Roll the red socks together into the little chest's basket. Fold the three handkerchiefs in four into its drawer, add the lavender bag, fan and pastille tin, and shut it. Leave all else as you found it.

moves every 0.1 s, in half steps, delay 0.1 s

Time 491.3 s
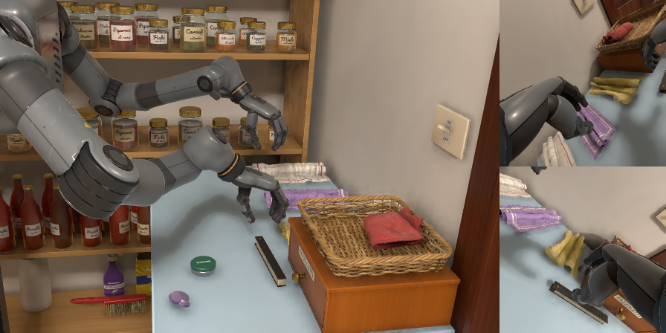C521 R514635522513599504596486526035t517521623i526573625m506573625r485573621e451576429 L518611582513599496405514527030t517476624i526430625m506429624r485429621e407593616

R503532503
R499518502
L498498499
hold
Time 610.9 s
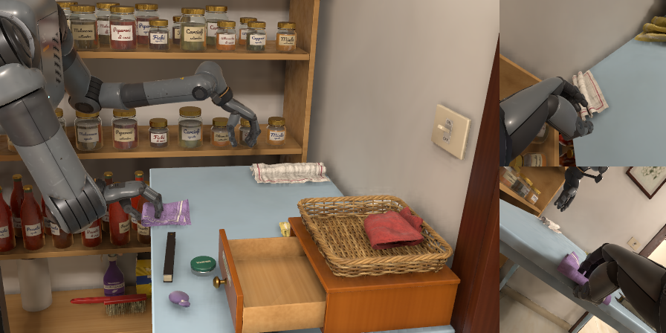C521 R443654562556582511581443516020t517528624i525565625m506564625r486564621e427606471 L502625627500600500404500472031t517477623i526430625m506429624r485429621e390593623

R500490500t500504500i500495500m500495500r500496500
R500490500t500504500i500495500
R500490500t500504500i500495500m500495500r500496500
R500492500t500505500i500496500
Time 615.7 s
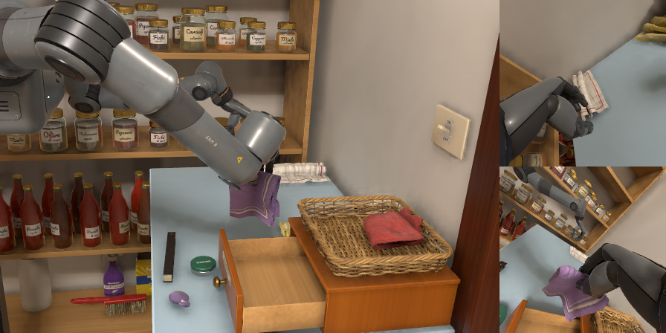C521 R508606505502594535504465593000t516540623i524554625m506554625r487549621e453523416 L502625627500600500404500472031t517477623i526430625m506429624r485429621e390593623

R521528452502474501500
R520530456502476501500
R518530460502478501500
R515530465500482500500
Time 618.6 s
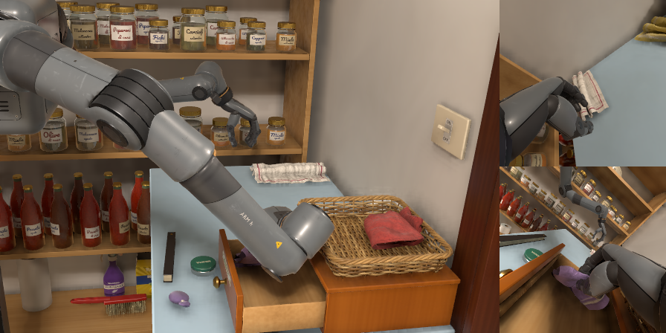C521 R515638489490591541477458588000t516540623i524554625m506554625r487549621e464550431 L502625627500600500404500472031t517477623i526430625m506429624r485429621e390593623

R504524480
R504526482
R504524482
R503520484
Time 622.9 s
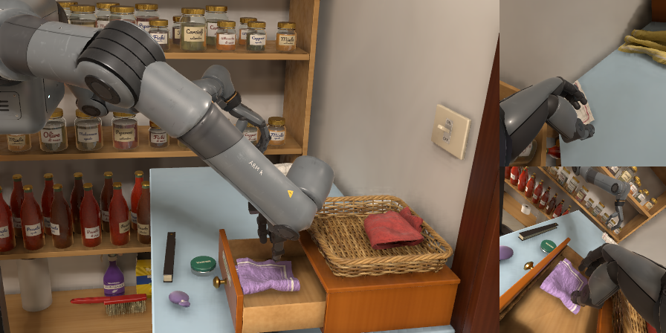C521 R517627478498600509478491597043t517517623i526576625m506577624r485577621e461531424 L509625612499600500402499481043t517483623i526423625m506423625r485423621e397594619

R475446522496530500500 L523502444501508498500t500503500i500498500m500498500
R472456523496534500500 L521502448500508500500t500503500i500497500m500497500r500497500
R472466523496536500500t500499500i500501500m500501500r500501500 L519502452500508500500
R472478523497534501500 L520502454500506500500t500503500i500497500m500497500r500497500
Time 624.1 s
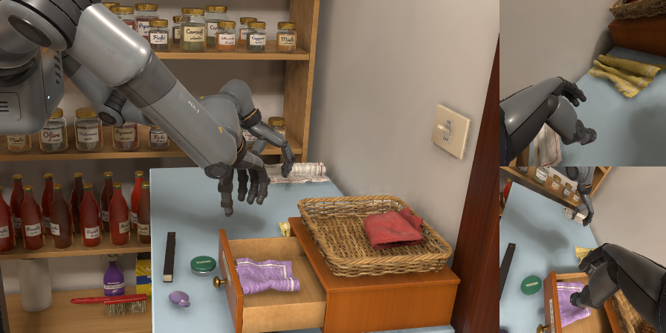C521 R500612491501600503548497588051t517513623i527580625m506580625r484581621e445511413 L522629581500600499400500496060t516491623i527415625m506415625r484415621e413596606

R492500503e502492505
Re497512492
Re495520487
Re494524484 L498500499
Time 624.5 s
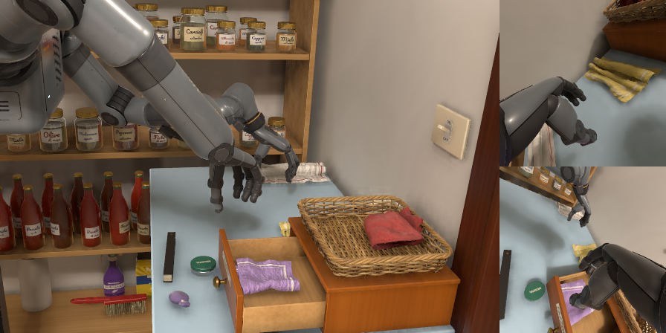C521 R496611493501600502559498581054t517511623i527581625m506582624r484582621e446507415 L524630576499600500400499498063t516493623i527414625m506413625r484413621e415596604

Re491526481
Re492528483
Re490530483
R501500498e490532483
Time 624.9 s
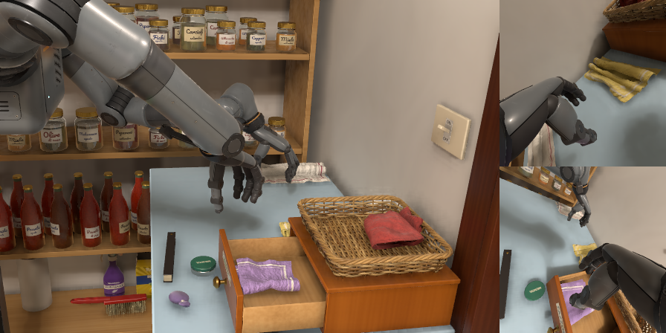C521 R496611493501600502559498581054t517511623i527581625m506582624r484582621e444513412 L524630576499600500400499498063t516493623i527414625m506413625r484413621e415596604

R501500498500502500500e491534485
Re489532484
Re489532484
Re490532487
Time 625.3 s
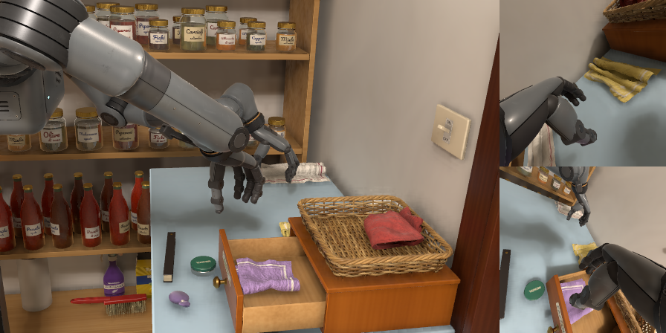C521 R496611493501600502559498580054t517511623i527582625m506582624r484582621e442520408 L524630576499600500400499498063t516493623i527414625m506413625r484413621e415596604

Re491532490
Re490534489
Re490532489
R498500499e491530491
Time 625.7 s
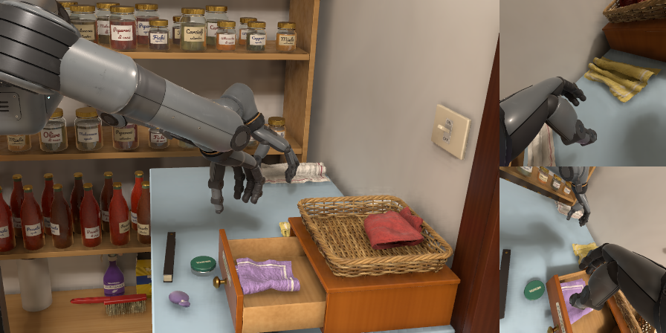C521 R496611493501600502559498581054t517511623i527582625m506582624r484582621e440527405 L524630576499600500400499498063t516493623i527414625m506413625r484413621e415596604

Re489536491
R499500502499500502500e491540491
Re491540491
Re488540492 Le501500498
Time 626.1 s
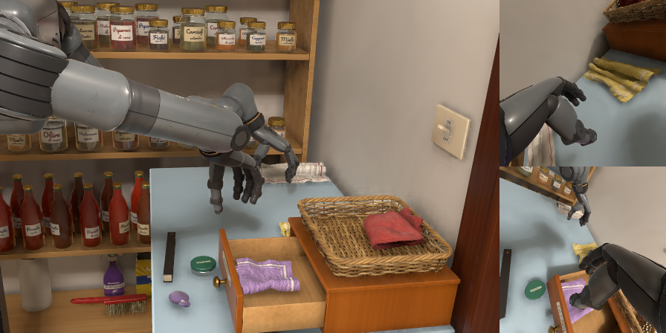C521 R496611493500600502559498581054t517511623i527582625m506582624r484582621e437534403 L524630576499600500400499498063t516493623i527414625m506413625r484413621e415596604

Re487542494 Le499496506
R498500499e486544496
Re484552497
R499500502e483558499 Lr500501500
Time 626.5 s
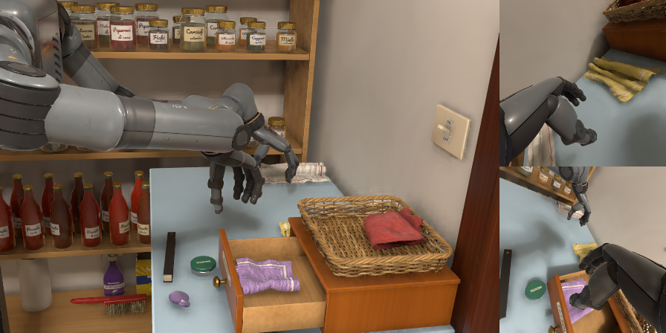C521 R496611493500600502559498580054t517511623i527582625m506582624r484582621e435543402 L524630576499600500400499498063t516493623i527414625m506413625r484413621e415596605

R489502526499494497500t500499500i500502500m500501500r500502500e483604514 L502500496t500502500i500498500m500498500r500499500
R480498539e467666540 L504502491
R488498508500512500500e433694567 L507504485500502500500i500499500m500499500
R496500479498524504500m500501500e432640559 L507504485
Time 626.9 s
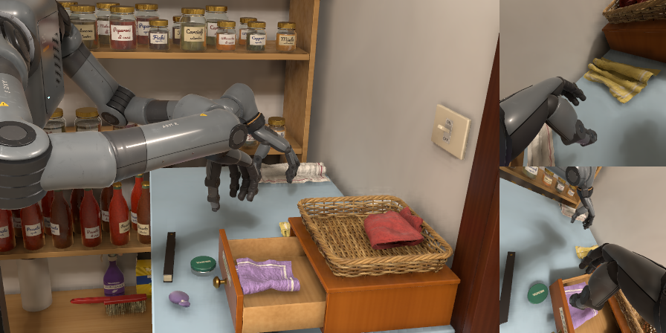C521 R494611498501600502557498582055t516511623i527583625m506582624r484583621e430566405 L524630575499600500400499498065t516494623i527412625m506412625r484413621e416596605

R492502483498520504500e460568537 L505504485
R488498503498514499500t500498500i500501500m500502500r500501500e480538526 L505506483501502498500t501502500i500498500m500499500r500498500
R480498515498518499500e466568557 L509508475
R475498517497522501500t500497500i500502500m500502500r500502500e451590590 L511508470500504500500m500498500r500498500
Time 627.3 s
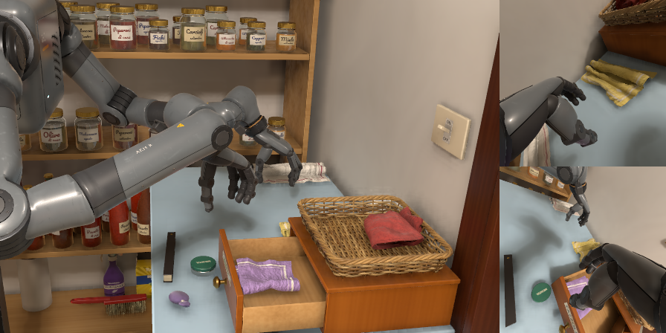C521 R492611495500600502568499573057t516510623i527583625m506583624r484584621e419587415 L525631571500600500400500499066t516495623i527412625m506412625r484412621e417595603

R474498515497522501500i500502500m500502500r500502500e450578592 L510508472t500502500i500498500m500498500r500498500
R479498513498518499500e460554574 L508508477m500498500
R488498508498512499500e475532550 L506504487500502500500
R494500504e489516530 L503500493m500499500r500499500
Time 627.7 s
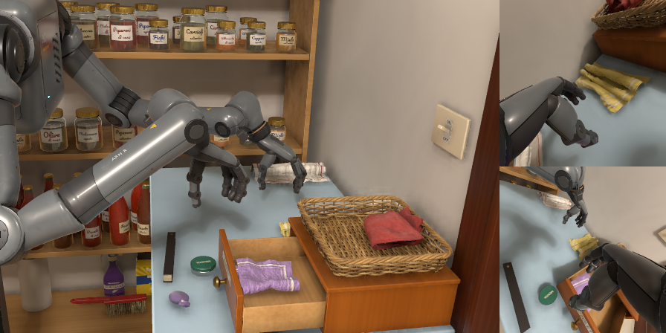C521 R488611497500600501579500561061t516508624i527585625m506586624r484586621e409603433 L528633566500600500400500501071t517497623i528409625m506410625r484409621e420595599

Re497506512 L501500498
hold
R500498500
L500500500
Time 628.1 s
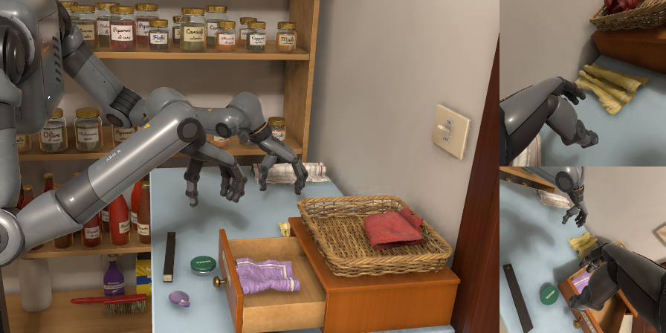C521 R487611498500600500581500559062t516508624i527586625m506586624r484586621e407605436 L528633565499600500400499502072t517497623i528409625m506409625r483409621e421595599

L499502497t500498500i500502500m500502500r500502500
L495506487499498502500t500494500m500501500
L489514475500494504500t500496500m500502500r500501500
L486520463499492506500r500504500
L484526458499492508500t500494500i500504500m500503500r501506500
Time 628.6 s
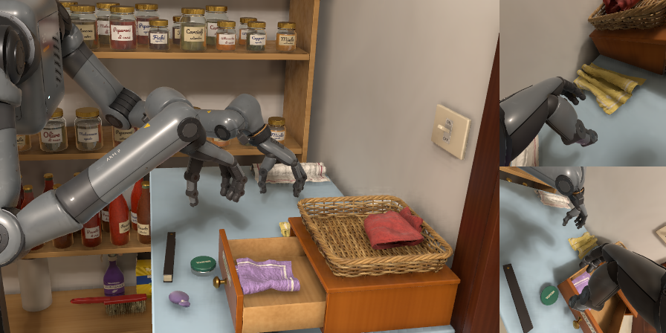C521 R487611498500600500581500559062t516508624i527586625m506586624r484586621e408605436 L527634563499600500400499501068t517494623i527411625m506410625r484410621e421596597

L487526461499494506500t500497500i500505500m500505500r500504500
L491526470500496504500t500496500m500505500r500504500
L496530479i500504500m500505500
L501528487t500495500i500502500m500501500r500504500
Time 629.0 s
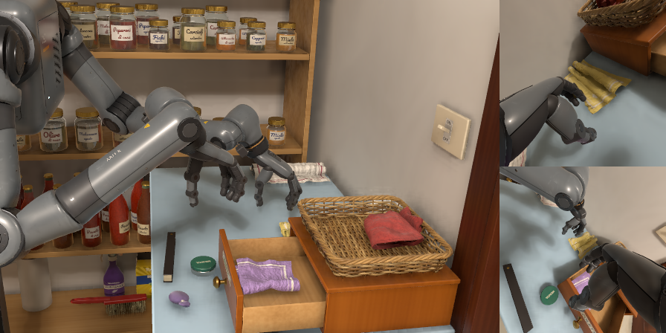C521 R487611498500600500581500559062t516508624i527586625m506586624r484586621e408605436 L524640555494600499400494496059t517490623i527415625m506414625r484415621e421598592

L501530492t500498500i500502500m500502500r500502500
L501532492t500498500m500501500r500503500
L501530492t500495500i500504500m500503500
L502526495t500498500i500504500m500504500r500503500
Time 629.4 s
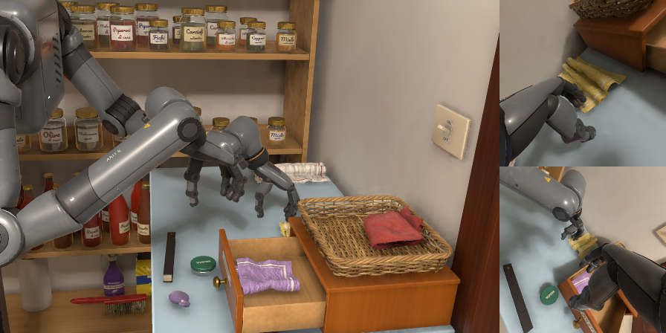C521 R487611498500600500581500559062t516508624i527586625m506586624r484586621e408605436 L524646552493600499400493495053t517487623i527417625m506417625r484418621e421598589

L501520498t500497500i500502500m500501500
L501514498t500501500i500502500m500502500
Lm500502500
hold
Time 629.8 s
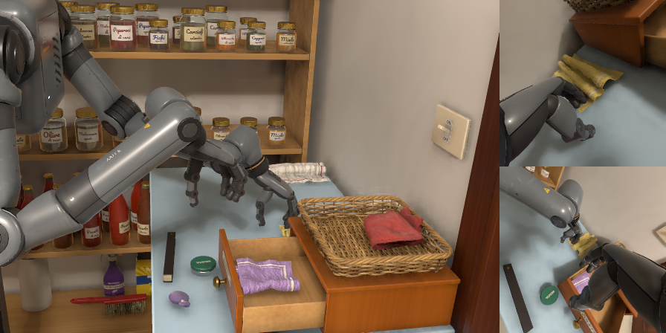C521 R487611498500600500581500559062t516508624i527586625m506586624r484586621e408605436 L525652551493600499400493495047t517484623i526421625m506420624r485421621e421598588

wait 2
L499504502
hold
L496504505
L494504513
L490504522
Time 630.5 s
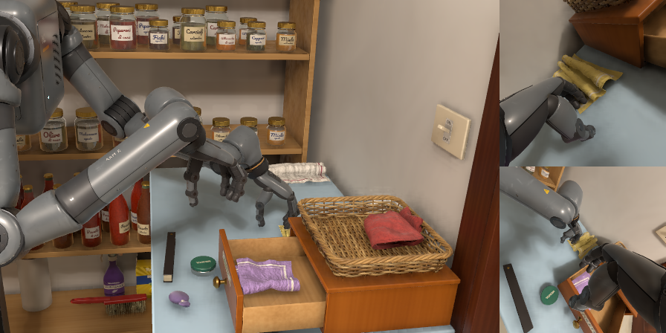C521 R487611498500600500581500559062t516508624i527586625m506586624r484586621e407605436 L524652551494600499400494495047t517485623i526422625m506422624r485421621e421599588

L486504531
L483504538
L483504543501498503500
L481506542
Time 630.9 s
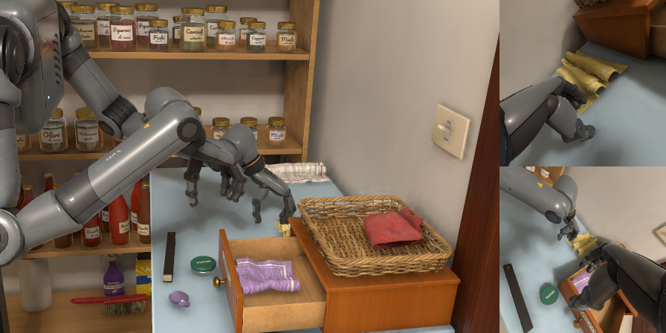C521 R487611498500600500581500559062t516508624i527586625m506586624r484586621e407605436 L522652555494600499400494495047t517485623i526422625m506422624r485421621e418600592

L480506539
L478506540m500499500
L476506540e475500531
L471506540
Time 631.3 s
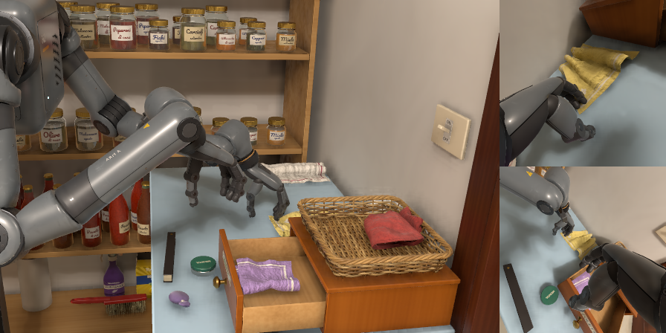C521 R487611498500600500581500559062t516508624i527586625m506586624r484586621e407605436 L518652565494600499400493495047t517485623i526422625m506422624r485421621e413601597

L469506541499498502500
L466506542499496502500
L464506541m500500501
L462506540501498503500
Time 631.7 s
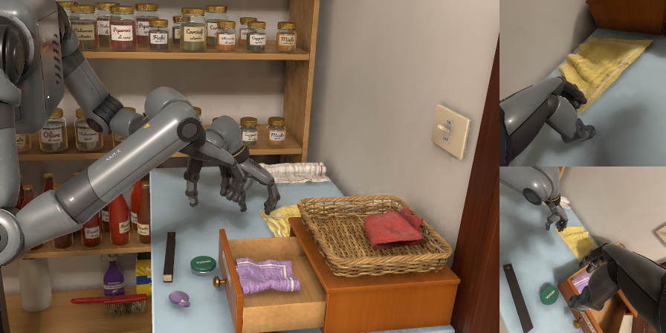C521 R487611498500600500581500559062t516508624i527586625m506586624r484586621e407605436 L512652573494600499400494494047t517485623i526422625m506421624r485421621e406601603

L461506539501496503500
L461506538
L460506535
L459506532
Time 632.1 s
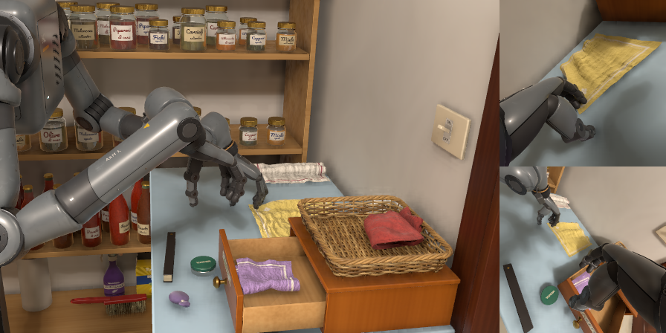C521 R487611498500600500581500559062t516508624i527586625m506586624r484586621e407605436 L504652581494600499401494492047t517485623i526422625m506421625r485421621e397602608

L455506532501498503500
L450506533
L448506529499498502500
L448506529
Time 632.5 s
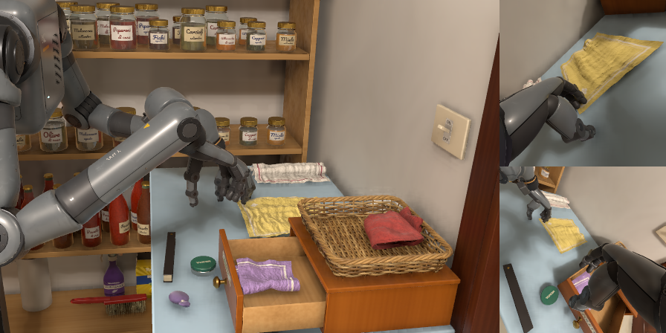C521 R487611498500600500581500559062t516508624i527586625m506586624r484586621e407605436 L495652587494600500401494491047t517485623i526422625m506421625r485421621e388601612

L446506528
L450506524499498502500
L455506522
L462506516
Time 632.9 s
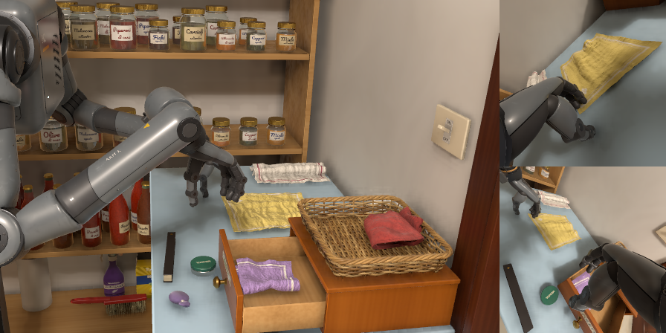C521 R487611498500600500581500559062t516508624i527586625m506586624r484586621e407605436 L485652592494600499401494490047t517485623i526422625m506421625r485421621e377599616

L470506513500498504500
L482506507
hold
L497506503499500502500
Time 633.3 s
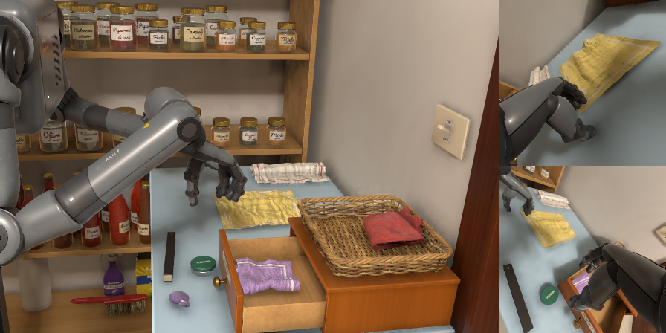C521 R487611498500600500581500559062t516508624i527586625m506586624r484586621e407605436 L479652595494600499401494490047t517485623i526422625m506421625r485421621e371598617

hold
hold
Lm500501500
R500498504500498500500
R500496515503492497500
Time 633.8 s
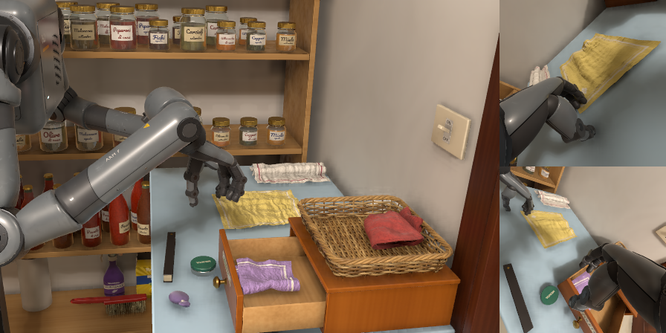C521 R487611498500600500581500559062t516508624i527586625m506586624r484586621e407605436 L479652595494600499401494490047t517485623i526422625m506422625r485421621e371598617

R500492529505482494500
R498486543507472490500e518494495 Lm500499500
R496478557510464487500e525490489
R493474569514458482500e526490492
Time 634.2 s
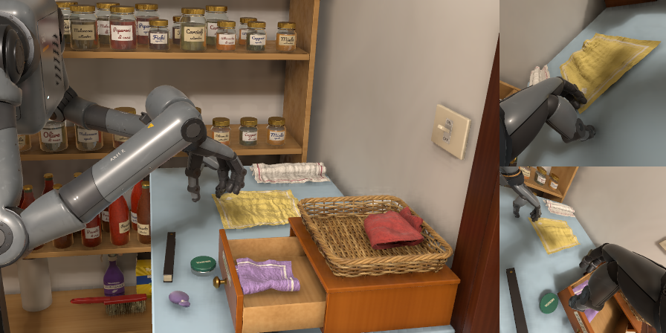C521 R487609504505600503572494569062t516508624i527586625m506586624r484586621e410605436 L479652595494600499401494490047t517485623i526422625m506422624r485421621e371598617

R487468579518452480500e527490493
R481462586521448477500e533488490
R478458589525446474500e537486490
R476452588530448472500e540482489
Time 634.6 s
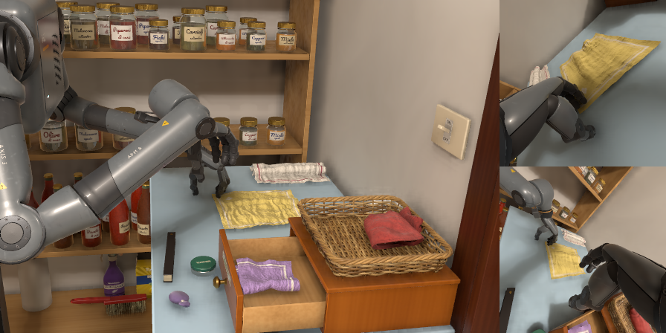C521 R484602521516597519542476587062t516508624i527586625m506586624r484586621e416602434 L479652595494600499401494490047t517485623i526422625m506422624r485421621e371597617

R475446585535450472500e542478488
R478444580536454472500e545476487
R485444572538462473500e547472488
R500448564539474476500e547468488
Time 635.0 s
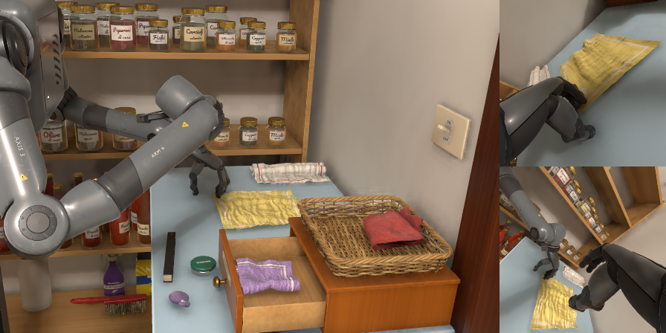C521 R479590540523585547501451587062t516508624i527586625m506586624r484586621e426598432 L479652595494600499401494490047t517485623i526422625m506422624r485421621e371598617

R518454554537486477500e547464488
R538462543533498480500e547462488
R556470532530510487500e543462491
R571472523526522496500e542464495
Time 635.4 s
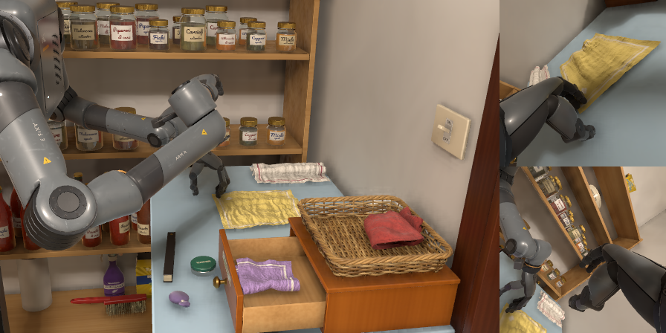C521 R483579552529565570481432571062t516508624i527586625m506586624r484586621e437590429 L479652595494600499401494490047t517485623i526422625m506422624r485421621e371598617

R576466521525530509500e541464501 Lm500499501e504496506
R574460520523536521500e541466507
R571466518520540533500e538468513
R563480515516540542500
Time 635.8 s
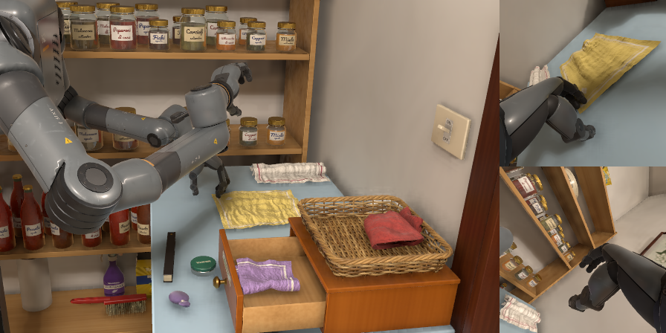C521 R499572557541555573499420560062t516508624i527586625m506586624r484586621e446581429 L479652595494600499401494490047t517485623i526422625m506422625r485421621e371597618

R557506510507540547500e535472515
R549528504500540548500e532474516
R538552499490538548500e532472516
R526566492481536546500e530470516
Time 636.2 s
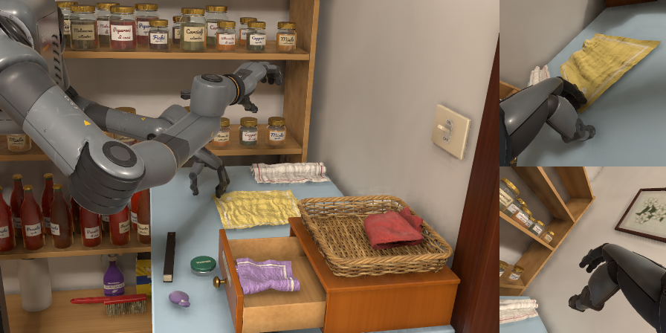C521 R512574558541565564543424549062t516508624i527586625m506586624r484586621e454575432 L479652595494600499401494490047t517485623i526422625m506422625r485421621e371597618

R513576486476532544500e526470516
R502582477471528542500
R490580469466524537500
R482576466465522535500
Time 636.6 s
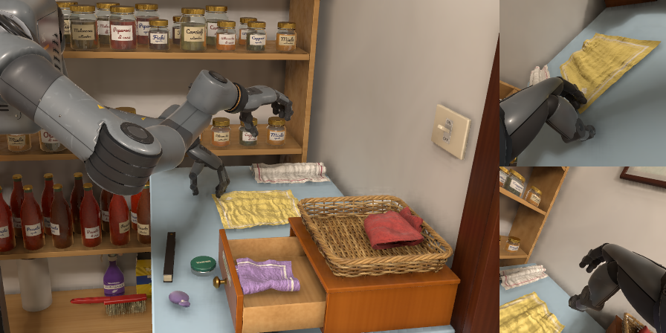C521 R514591554529586543575452546062t516508624i527586625m506586624r484586621e459569435 L479652595494600499401494490047t517485623i526422625m506422625r485421621e371597618

R479568464466518531500e519474511
R475560463466514527500e518472508
R477548463471512522500e514476508 Lm500498500
R479536469477508518500e509484509
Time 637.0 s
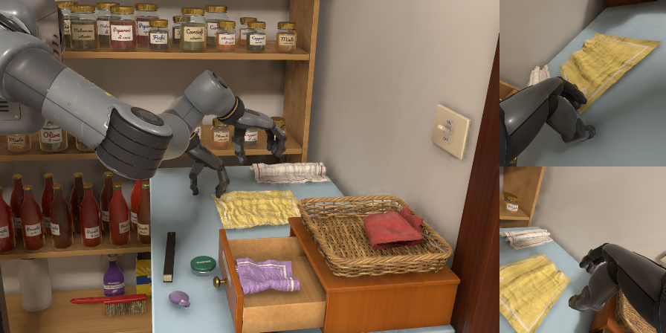C521 R509607545511598516589483543062t516508623i527586625m506586624r484586621e463563437 L479652595494600499401494490047t517485623i526422625m506422625r485421621e371597618

R483528475481506513500e508486506
R488518482485504509500
R493510490491502505500
hold
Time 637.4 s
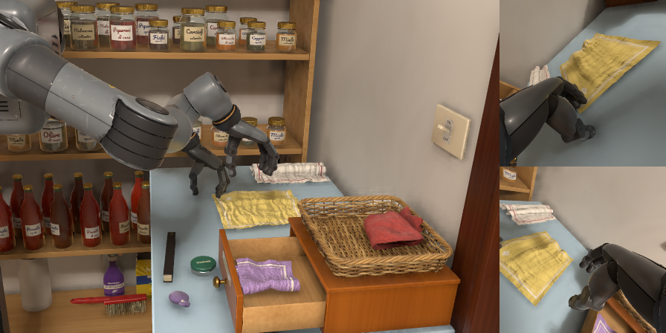C521 R505613539501600501592499540062t516508624i527586625m506586624r484586621e465561438 L479652595494600499401494490047t517485623i526422625m506421624r485421621e371597618

R500500500 Lm500499501
hold
hold
R511514509502502501500t500498500i500502500m500502500r500502500 L501488503t500502500i500498500m500497501r500498500
R522530519502504501500r500503500 L503470503t500503500i500497500m500495500r500497500
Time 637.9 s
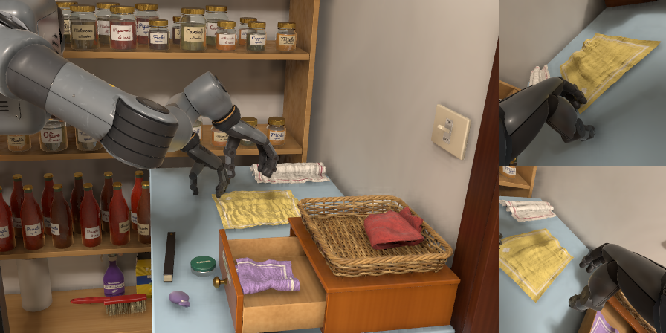C521 R504613538500600500592500540062t516508623i527586625m506586624r484586621e465560438 L478652595493600499401493490047t517485623i526422625m506421625r485421621e371597618

R528542526502506501500t500496500i500504500m500504500r500504500 L511464505t500504500i500496500r500496500
R533548530503506499500t500498500i500502500m500502500r500502500 L517470505t500502500i500498500m500499499r500498500
R536556533504506500500t501496500i500504500m500504500r500503500 L533480508499500497500t500505500i500495500m500497500r500495500
R539560535504508500500i500502500m500502500 L554490511498500495500t500503500i500498500m500499500r500498500
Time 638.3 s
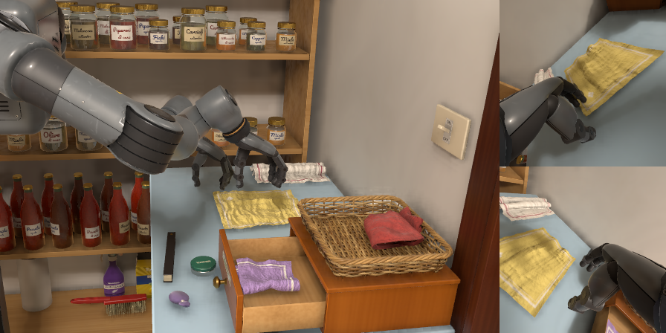C521 R511623544500600502593500536068t516505624i527589625m506589624r484589621e466565445 L481645596493600499401493490054t517488623i527418625m506417624r484418621e373596620

R540562533504508500500t500495500i500504500m500504500r500504500e501524551 L575496514498500495500t500506500i501494500m500494500r499494500
R538562532503506499500t500498500i500502500m500502500r500502500 L589498516496500494500t500502500i500498500m500498500r500498500
R535556529503504499500t500496500i500504500m500504500r500504500 L592498515497498492500t500507500i501493500m500494500r499493500
R529552524503504499500t500498500 L588498513497498492500t500502500i500499500m500499500r500498500
